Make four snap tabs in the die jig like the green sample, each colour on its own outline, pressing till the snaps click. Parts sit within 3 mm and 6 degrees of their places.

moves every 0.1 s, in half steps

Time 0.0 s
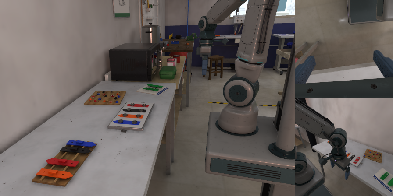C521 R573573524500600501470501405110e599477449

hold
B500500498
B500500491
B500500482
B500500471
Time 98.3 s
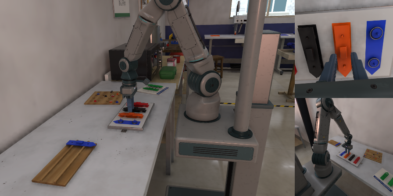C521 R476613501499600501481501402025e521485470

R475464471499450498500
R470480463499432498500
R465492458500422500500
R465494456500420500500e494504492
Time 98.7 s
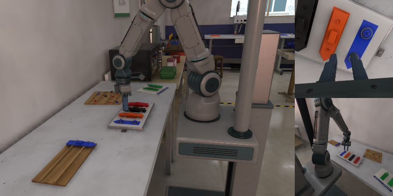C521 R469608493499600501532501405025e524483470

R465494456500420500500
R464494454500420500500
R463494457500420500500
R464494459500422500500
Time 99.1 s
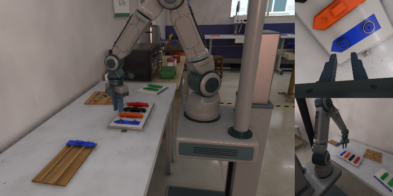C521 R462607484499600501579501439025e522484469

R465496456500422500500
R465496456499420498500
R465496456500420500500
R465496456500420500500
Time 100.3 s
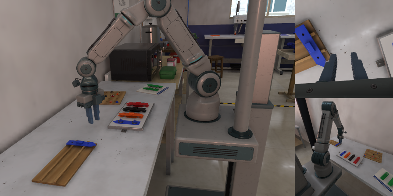C521 R440605455500600500547500588025e509492469

R459502448500434500500
R447506435500460500500
R447510435500482500500
R460510450
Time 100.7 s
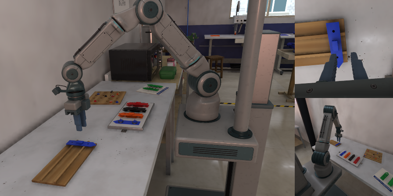C521 R430607443501600501522499598025e501498465

R477506471
hold
hold
hold
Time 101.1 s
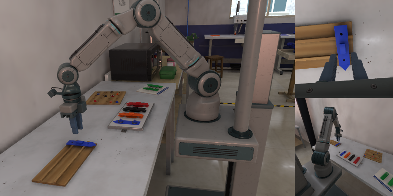C521 R428607440500600500522500597025e498500463

R498498501
hold
hold
R502518499
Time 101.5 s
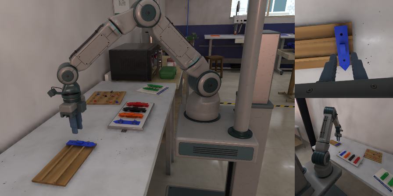C521 R428607440500600500522500597025e498500463

R503538497
R503554497500498500500
R501554497
R502542499
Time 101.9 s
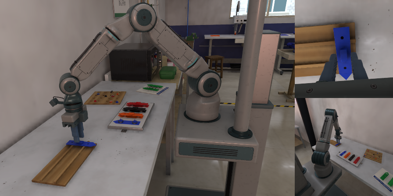C521 R428618440500600500522500598025e494504462

R500526500
R500512500
hold
hold
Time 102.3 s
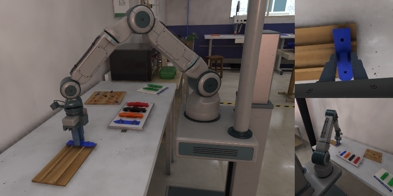C521 R428620440500600500522500598025e493506461

R500498500500500500474
hold
hold
hold
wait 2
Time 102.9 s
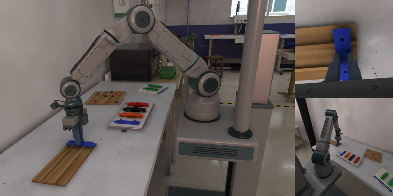C521 R428620440500600500522500598012e493506461

R500480500
R503460501500504500500
R508448508498518501500e530472499
R516450517500538500500
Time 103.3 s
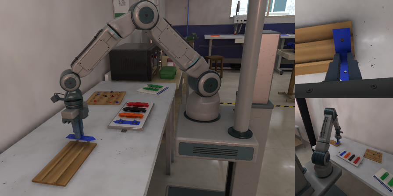C521 R429612441500600500530500595012e496502462

R524466522500558500500
R530484526500572500500
R530494531500580500500
R530496531500580500500
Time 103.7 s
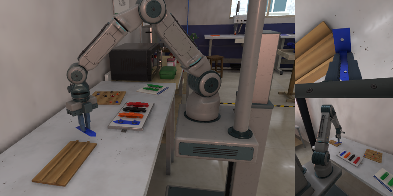C521 R435609446499600500574501567012e503497461

R533496532502580499500
R533496532502580499500
R532496530500580500500
R532496530500580500500e526486489
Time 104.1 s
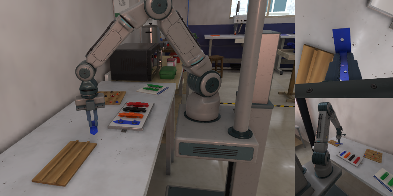C521 R441608453500600500599500516012e509493460

R533496532500580500500e525488488
R532496530500580500500e524488490
R533498532500580500500e521488493
R533498532500580500500e521490493
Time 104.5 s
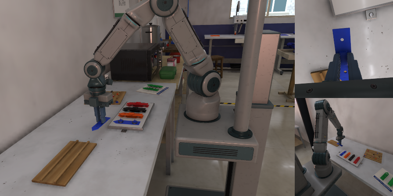C521 R448607460499600500591501459012e514490458

R530498531500580500500
R530500531500580500500
R532500530500580500500
R533500532501580497500
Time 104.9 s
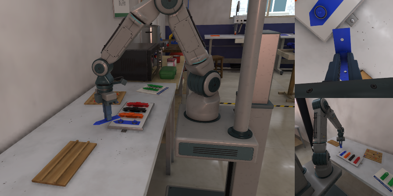C521 R455607466499600500553501415012e518488457

R533500532501580497500
R530500531500580500500
R532502530501580502500e518494491
R535502533500576500500e516496491
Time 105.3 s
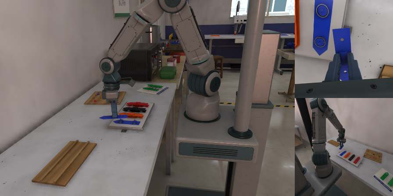C521 R461608473499600501498501400012e521487456

R547506546500554500500e518490506
R558510556500530500500
R551510550
R533508532
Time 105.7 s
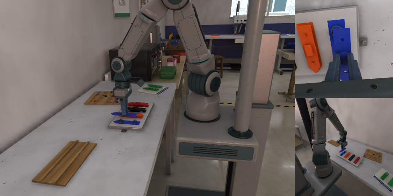C521 R471609483499600500478500402012e525484460

R518504517
R508502510
R504500505
hold
R500500500500502500500
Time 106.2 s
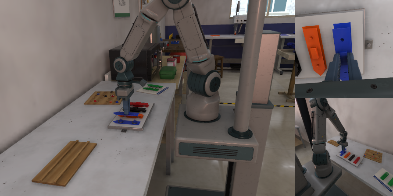C521 R473610485500600501479501402012e526484461

hold
R500500500500500500500
R500502500
R500516500501500502500
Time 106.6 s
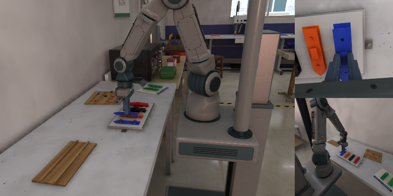C521 R473610485500600501478501402012e525484461

R500530500
R500534500499500503500
R500530500
R500522500
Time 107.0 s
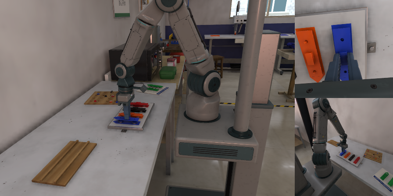C521 R473617485498600500478500402012e520486461

R500518500
hold
hold
hold
hold
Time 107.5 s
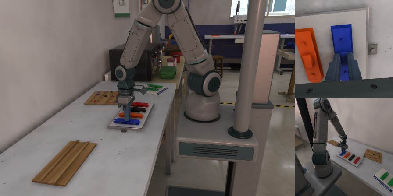C521 R473619485498600500478500402012e518487461

R500500500500500500513
hold
hold
hold
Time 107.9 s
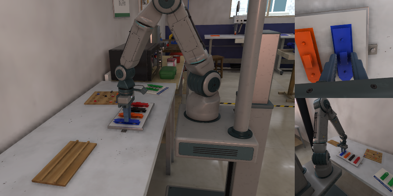C521 R473619485498600500478500402025e518487461

R500490500
R500472500
R491458515500500500494
R471454540
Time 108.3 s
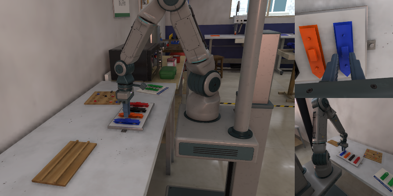C521 R472612486498600500478500402019e522485461

R449466571
R432482593
R424496605e421538524
R421500608e417546530
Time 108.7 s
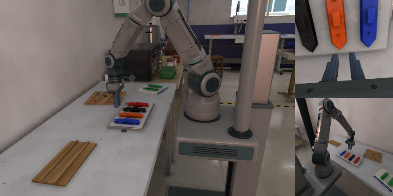C521 R457609506499600500478500402019e513489466

R422500610
R422498610500500500500
R422498610
R421500608502500499500
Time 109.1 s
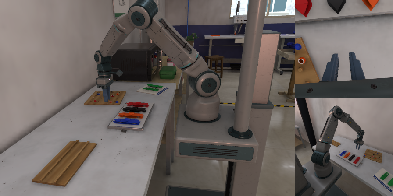C521 R441609529500600500478500402019e497500476

R421500608
R421502608500500500500
R424506605
R429510596
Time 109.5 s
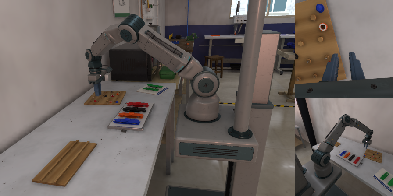C521 R425610551501600500478500402019e484515492

R442512576
R461510553
R477506529
Re493516505
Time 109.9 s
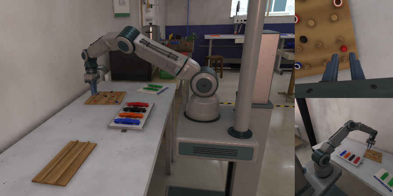C521 R418612561500600500478500402019e479527503

hold
hold
hold
R500516500
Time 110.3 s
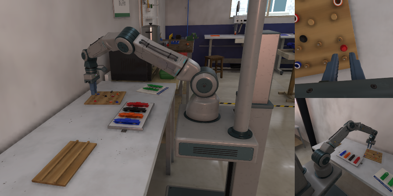C521 R418612561500600500478500402019e479528502

R500534500
R500548500
R500546500
R500536500
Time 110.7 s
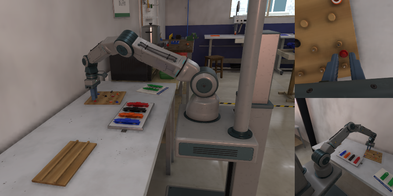C521 R418620561500600500478500402019e478532503

R500524500
R500510500
hold
hold
R500500500500500500480
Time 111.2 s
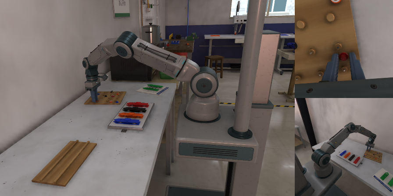C521 R418623560500600500478500402019e477533503

hold
hold
hold
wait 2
R500480500
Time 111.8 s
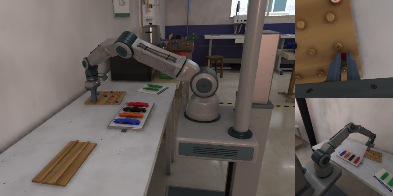C521 R418623560500600500478500402009e477533503

R506460498
R529444490
R559446480
R592458466e542410450
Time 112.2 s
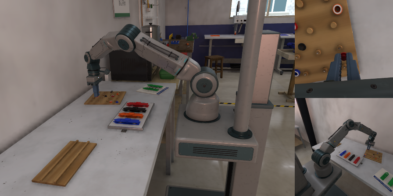C521 R423613559499600500478500402009e481523500

R614476457
R624486454
R628486454
R629486456
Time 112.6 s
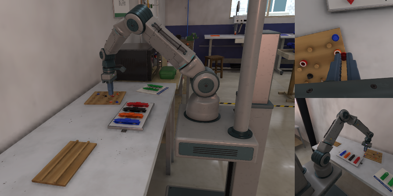C521 R448609550499600500478500402009e494504490

R628486454e578430468
R626488455e581436471
R624490455500498500500e584442478
R617496458
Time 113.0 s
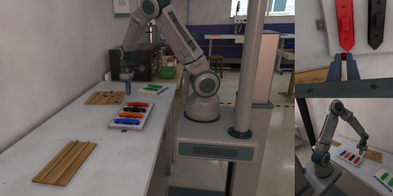C521 R474607540499600501478500402009e512490484

R606502463
R577506473
R549504482
R523502493
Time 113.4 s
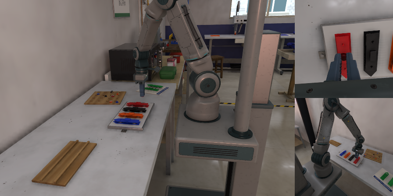C521 R492607534499600501479500402009e524483483

R507502497
hold
hold
R501516502
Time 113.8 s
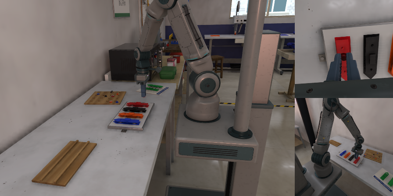C521 R493607534499600501479500402009e524483483

R502532504
R502544504
R501542502
R500534500
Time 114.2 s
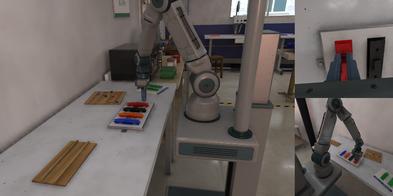C521 R493615534499600500479500402009e518486487

R500524500
R500518500
R500516500
R500522500499500498500
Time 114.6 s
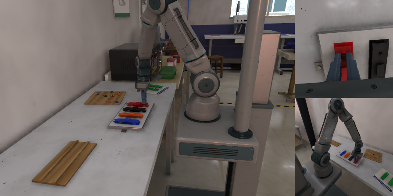C521 R493618534499600501479500402009e516488488

R500528500
hold
R500526500
hold
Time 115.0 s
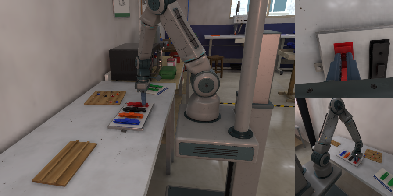C521 R493619534499600500479500402009e515488489

hold
R500512500
R500502500
R502500499
